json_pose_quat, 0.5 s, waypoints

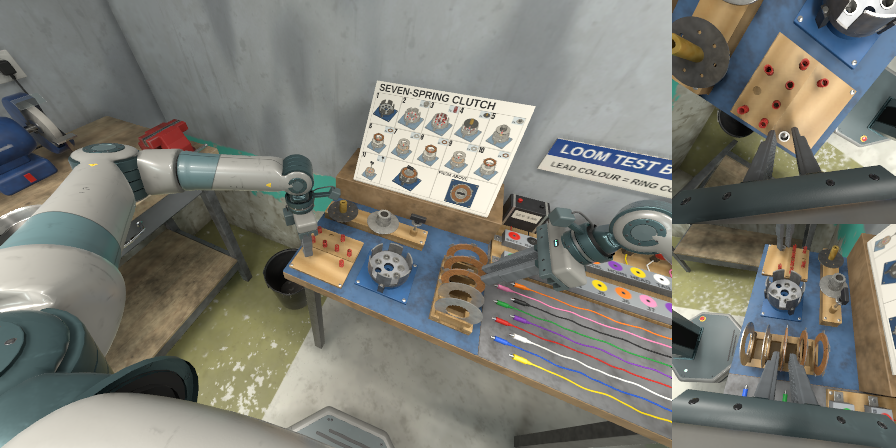R 549 -187 117, 4 50 -87, 100 -9 0, 18. L 537 271 24, 0 0 -100, -78 -62 0, 29. Base. Camera 130 28 632, 63 24 -74, 35 -94 0
{"right": {"position": [0.549, -0.187, 0.117], "rotation": [0.175, -0.712, -0.653, -0.191], "gripper": 0.018}, "left": {"position": [0.537, 0.271, 0.024], "rotation": [0.001, 0.901, -0.434, -0.001], "gripper": 0.029}, "base": [0.000, 0.000, 0.000]}

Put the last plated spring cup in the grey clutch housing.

{"left": {"position": [0.537, 0.270, 0.019], "gripper": 0.010}}
